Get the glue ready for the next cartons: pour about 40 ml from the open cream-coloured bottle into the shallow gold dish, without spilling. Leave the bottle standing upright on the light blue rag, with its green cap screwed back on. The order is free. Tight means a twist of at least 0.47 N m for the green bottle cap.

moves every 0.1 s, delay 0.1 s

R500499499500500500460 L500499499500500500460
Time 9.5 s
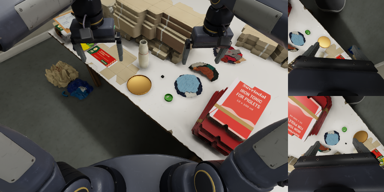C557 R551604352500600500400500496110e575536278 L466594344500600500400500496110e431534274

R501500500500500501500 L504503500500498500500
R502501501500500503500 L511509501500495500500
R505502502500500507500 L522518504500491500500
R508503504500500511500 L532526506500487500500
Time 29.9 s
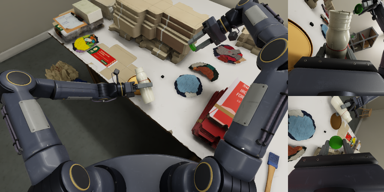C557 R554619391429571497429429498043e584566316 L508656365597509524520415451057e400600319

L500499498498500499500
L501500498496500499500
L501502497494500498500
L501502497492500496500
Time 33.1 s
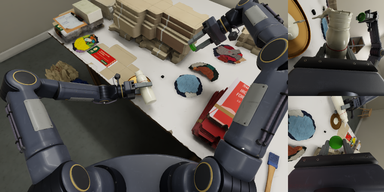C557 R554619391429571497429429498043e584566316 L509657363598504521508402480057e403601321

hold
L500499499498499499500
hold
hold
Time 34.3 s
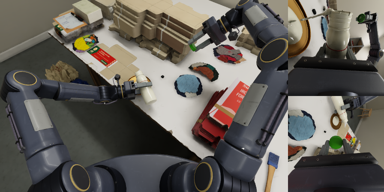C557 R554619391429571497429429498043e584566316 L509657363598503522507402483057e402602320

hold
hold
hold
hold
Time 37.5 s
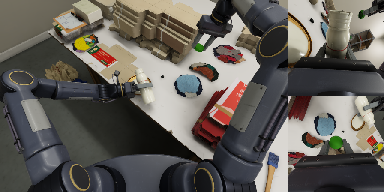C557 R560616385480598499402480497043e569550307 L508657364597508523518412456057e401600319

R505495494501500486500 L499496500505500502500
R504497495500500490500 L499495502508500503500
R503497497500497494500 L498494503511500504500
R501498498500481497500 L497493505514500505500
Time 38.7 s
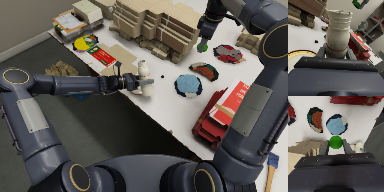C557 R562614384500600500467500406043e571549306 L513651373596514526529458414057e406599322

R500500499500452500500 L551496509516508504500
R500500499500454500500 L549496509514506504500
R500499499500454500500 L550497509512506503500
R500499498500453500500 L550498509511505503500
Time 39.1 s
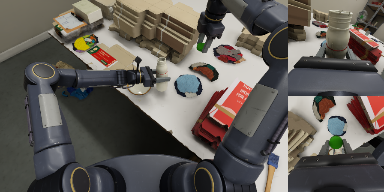C558 R562614384500600500535500406043e574551306 L535651377597515519522479405057e424602331

R500499499500453500500 L549499509509504503500
R499499499500452500500 L549498509508504502500
R499499499500453500500 L548498509507503501500
R499499498500453500500 L543500509506503501500
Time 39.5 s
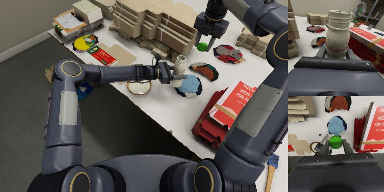C558 R562614384500600500587500450043e577552306 L556650381598516514515493401057e444604335

R499500498500457500500 L534503507505502502500
R499504499500471500500 L522509504503501501500
R499508499 L511515501
R498511499 L502515501
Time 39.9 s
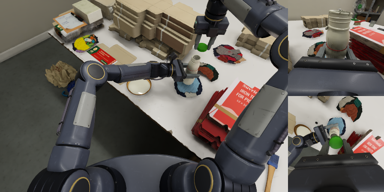C558 R562616384500600500600500498043e578554307 L569654384598517512512499401057e456609335

R499510499 L499510500
L498505499
R499501499501500500500
R499499499
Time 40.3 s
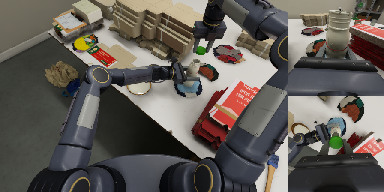C558 R562619383500600500600500498043e579554307 L569658384598517512513499401057e457611335

hold
hold
hold
R498499499
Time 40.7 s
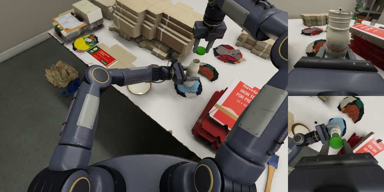C557 R562619384500600501600500498043e579554307 L569658384598517512513499401057e457611335

hold
hold
hold
hold
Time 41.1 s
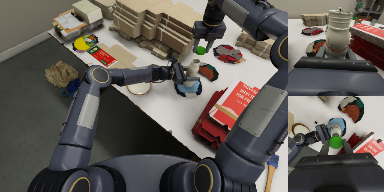C557 R562619384500600501600500498043e579554307 L569658384598517512513499401057e457611335

hold
hold
hold
hold
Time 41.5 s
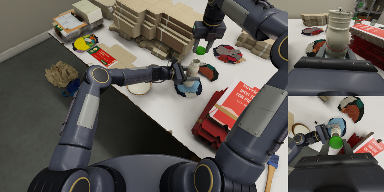C557 R562619384500600501600500498043e579554307 L569658384598517512513499401057e457611335

hold
hold
hold
R498508499499500500500
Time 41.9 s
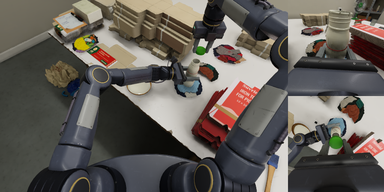C557 R562619384500600501600500498043e579554307 L569658384598517512513499401057e457611335

R498518498
R499525498
R499524499
R498521499
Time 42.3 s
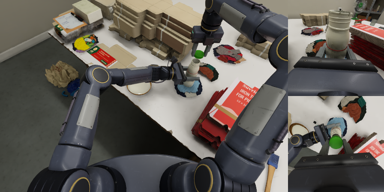C558 R562626383500600500600500498043e580555308 L569658384598517512513499401057e457611335

R499515499499500500500
R499511498
R499508499
R499504499
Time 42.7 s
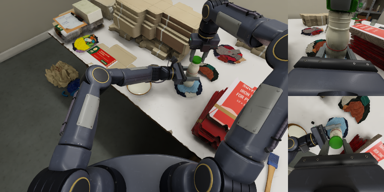C557 R561633383500600498600500498043e580557310 L569658384598517512513499401057e457611335

hold
L500499499501500500500
hold
R499500499500503500500
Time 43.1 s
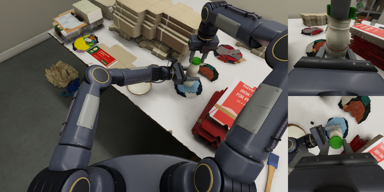C557 R562635384500600499600500498043e580558310 L569658384598517512513499401057e457611335

R499500499500521500500
R499500499500542500500
R499500499500552500500
R498500499500553499500
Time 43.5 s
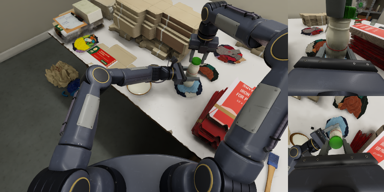C557 R562635384500600499592499460043e578556310 L569658384598518512512499401057e457611335

R498500499500555499500
R499500499501554499500
R499500499501553499500
R499500499500554499500
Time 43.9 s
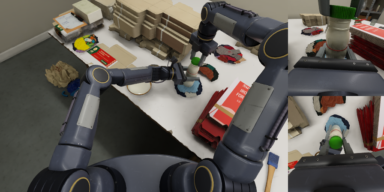C557 R561635383500600499545499411043e575554310 L569658384598517512512499401057e457611335

R499500499500554499500
R500500499500555499500
R500500499500554499500
R500500499500554499500
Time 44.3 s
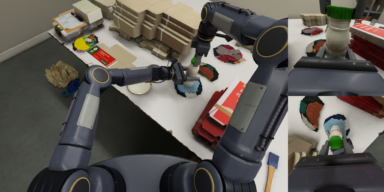C557 R561635384500600499459499409043e569552310 L569658384598517512512499401057e457611335

R500500499500554499500
R500500498500554499500
R499500498500554499500
R499500498499555499500
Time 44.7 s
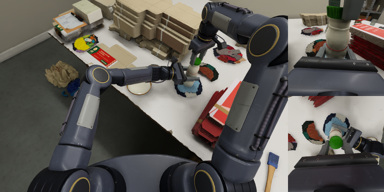C557 R562635384500600500407499463043e565551309 L570658384598517512512499401057e457611335

R499500499499555499500
R499500499499554499500
R499500498499554499500
R499500498500555499500
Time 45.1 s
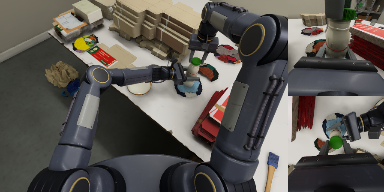C557 R562635384500600499408500540043e560550310 L569658384598517512512499401057e457611335

R499500498500555499500
R499500498499554499500
R500500499499554500500
R500500499499554500500
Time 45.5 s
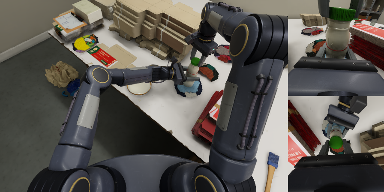C557 R561635384500600500464500593043e554550310 L569658384598517512512499401057e457611335

R499500498499555499500e481504505
R499500498499554499500
R499500498499554499500
R499500498499554500500
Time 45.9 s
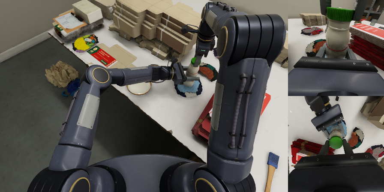C557 R562636384500600500541500591043e547550311 L569658384598517512513499401057e457611335

R499500498499554500500
R499500498499552500500
R499500499499543500500
R499500499499534500500
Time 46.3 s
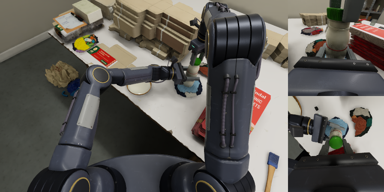C557 R562636384501600500590500545043e542551312 L569658384598518512512499401057e457611335

R499500499500530500500
R499500499500528500500 L499499500500499500504
R499500499500519500500
R500500499 L499499500500498500500
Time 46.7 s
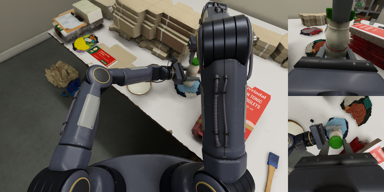C557 R561636383501600499600500503043e539553313 L569658384598517510511499401056e457611335

hold
hold
hold
hold
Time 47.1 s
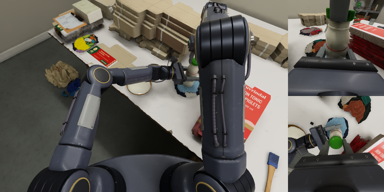C557 R561636383500600499600500497043e538553313 L569658384598518510510499401056e458611335

R500500499500502500532 L500499501500498500534
hold
hold
hold
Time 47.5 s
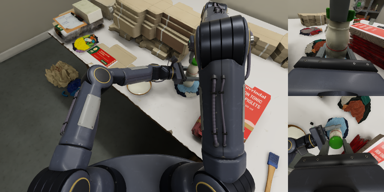C557 R561636384501600499600499497043e538553313 L569658384598518510510499401056e458611335

hold
hold
hold
hold
